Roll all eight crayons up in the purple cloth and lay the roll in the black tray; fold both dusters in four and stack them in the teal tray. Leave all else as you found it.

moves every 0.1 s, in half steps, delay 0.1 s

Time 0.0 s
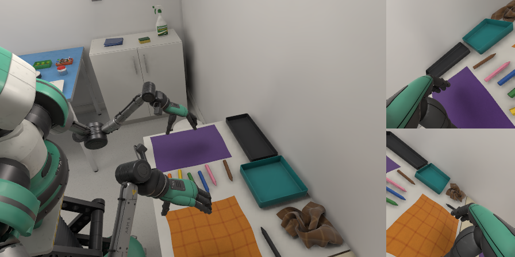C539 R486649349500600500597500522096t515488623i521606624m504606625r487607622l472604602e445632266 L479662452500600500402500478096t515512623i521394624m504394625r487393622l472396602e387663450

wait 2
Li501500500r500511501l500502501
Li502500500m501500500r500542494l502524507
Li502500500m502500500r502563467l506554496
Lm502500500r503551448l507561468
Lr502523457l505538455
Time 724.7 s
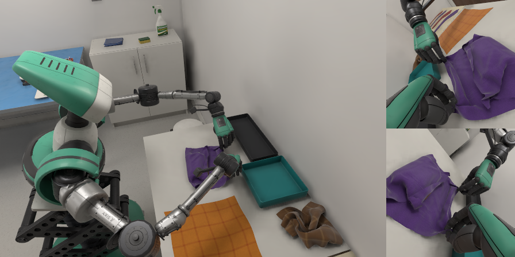C539 R527690409528596503498498600000t515548621i522559626m504552624r487550622l473553609e456657329 L523689456512599501477502597000t515451620i522443626m504448623r487449622l473448610e438653510

R504514501503500488500 L504514501
hold
hold
L500498500
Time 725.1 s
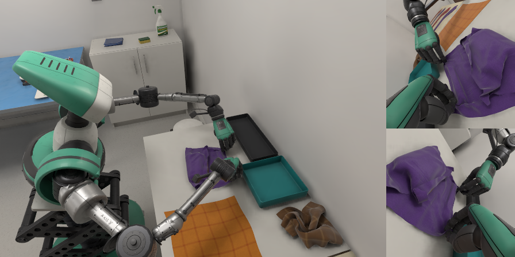C539 R529694409538593504497497600000t515548621i522559626m504552624r487550622l473553609e454658327 L524693456517598501477503597000t515451620i522443626m504448623r487449622l473448610e437655511

hold
hold
R498498500
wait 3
Rt501501499i499493497m500502500r500502500l499501500
R500502500t501492502i499499499m500507501r500508500l499507500
Rt500482503i499506499m500511501r500511500l499514500
R498500500t500488504i499501500m500505502r500507500l500506500
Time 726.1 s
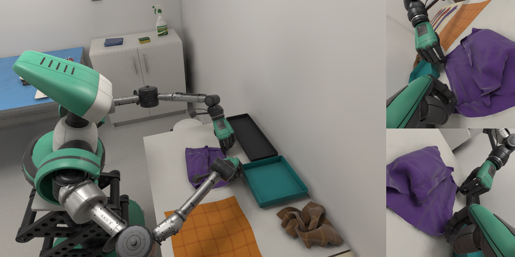C539 R529694409537593504497497600000t515547621i522558625m504554624r487553622l472555609e454658327 L524693456517598501477503597000t515451620i522443626m504448623r487449622l473448610e437655511

R494484499t500488502i500506501m500507501r500508500l500508500
R492468500t500488500i500509500m500510500r500510500l500510500
R490458500t500486500i500513500m500513500r500514500l501513500
R490462500r500510500
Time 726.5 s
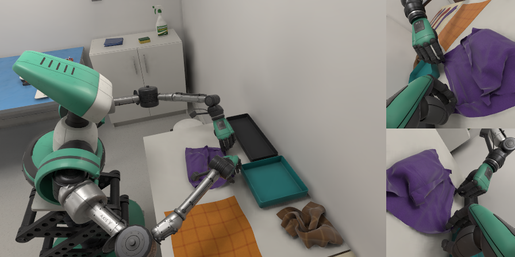C539 R528690409538593504497497600025t515527624i521567625m504568625r487567622l472570610e454658327 L524693456517598501477503597000t515451620i522443626m504448623r487449622l473448610e437655511

R494476501l501505500
hold
R500498500
hold
R498498501500502502500t500499500i500501500m500502500r500501500l500501500
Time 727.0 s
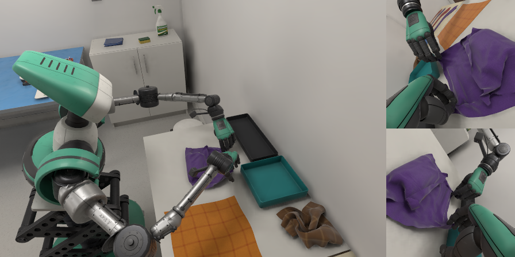C539 R527686409537593504497497600040t515519625i521574626m504574626r487575622l473577610e454656326 L524693456517598501477503597000t515451620i522443626m504448623r487449622l473448610e437655511

R488494505501514506500t500493500i500507500m500507500r500507500l500507500
R481490510501526513500t500488500i500512500m500512500r500512500l500512499
R477486511501530515500t500484500i500516500m500516500r500516500l500514498e499484496
R475486510501532515500t500482500i500517500m500517500r500517500l500514496
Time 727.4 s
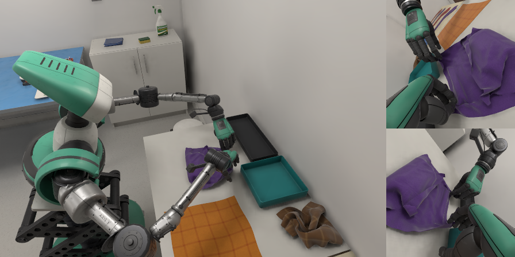C539 R524685410533594501508497600053t515513625i521581626m504581626r487581622l473584610e454655326 L524693456517598501477503597000t515451620i522443626m504448623r487449622l473448610e437655511

R475486510501532515500t500482499i500516500m500518500r500516500l500513495
R477488511503532515500t500486498i500511499m500514499r500514500l500511495
R477488511503532515500i500508498
R477488511501530515500i500504499
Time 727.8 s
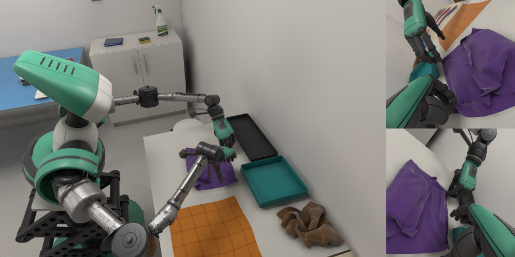C539 R519682412521598495532498595096t515491624i521602625m504603626r487603622l472601604e454653326 L524693456517598501477503597000t515451620i522443626m504448623r487449622l473448610e437655511

R477486511501530515500
R475486510502532517500
R475488510502532517500
R477488511501532515500
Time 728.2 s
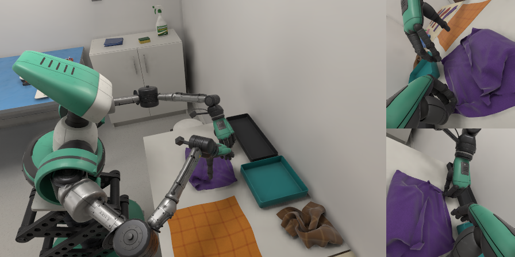C539 R513680415508599493553502585096t515488623i521606624m504606625r487606622l472604602e455651327 L524693456517598501477503597000t515451620i522443626m504448623r487449622l473448610e437655511

R477490509501532515500
R475492509501530515500
R471496508502532511500e503488505
R469500509501534506500
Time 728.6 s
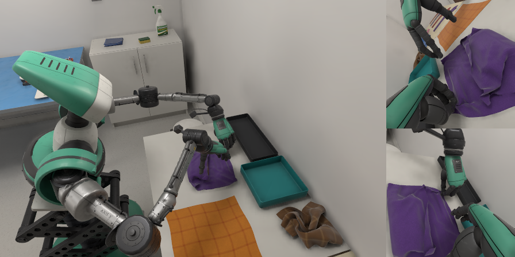C539 R507678417495600493571508570096t515488623i521606624m504606625r487606622l472604602e457650329 L524693456517598501477503597000t515451620i522443626m504448623r487449622l473448610e437655511

R469502509499534504500
R469506509497534503500
R470506507497534503500
R468506507497534503500
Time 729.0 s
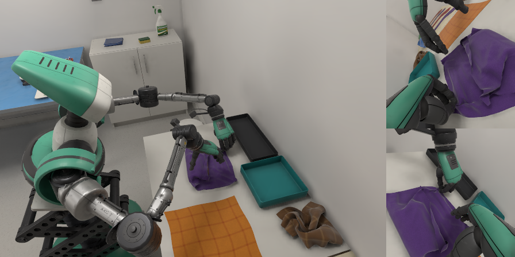C539 R501678419490599495587511549096t515488623i521606624m504606625r487606622l472604602e457648330 L524693456517598501477503597000t515451620i522443626m504448623r487449622l473448610e437655510

R468506507499534504500
R467508509499534504500
R467508509497532503500
R468506507497532503500e513492522
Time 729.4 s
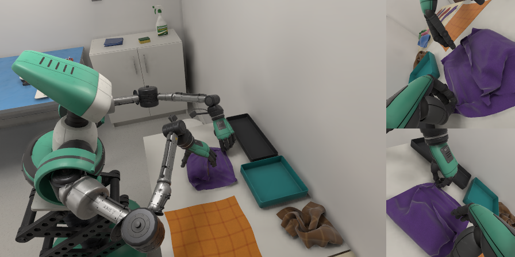C539 R494680420486599498596514524096t515488623i521606624m504606625r487606622l472604602e459649334 L524693456517598501477503597000t515451620i522443626m504448623r487449622l473448610e437655511

R468506507499534506500
R470506507499532504500
R483504504498520501500
hold
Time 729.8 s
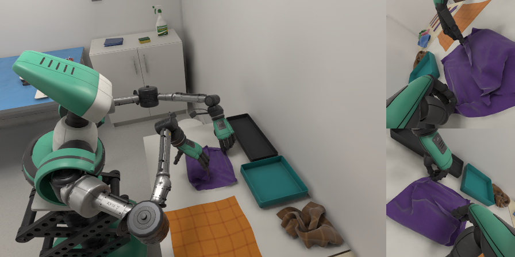C539 R487682422483599501599517500096t515488623i521606624m504606625r487606622l472604602e462648338 L524693456517598501477503597000t515451620i522443626m504448623r487449622l473448610e437655511

hold
hold
R498498501
hold
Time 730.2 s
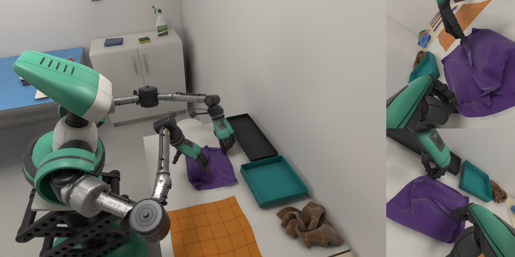C539 R486682422483599500599517497096t515488623i521606624m504606625r487606622l472604602e463648339 L524693456517598501477503597000t515451620i522443626m504448623r487449622l473448610e437655511

hold
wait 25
R494504484
R487508470
R486510464
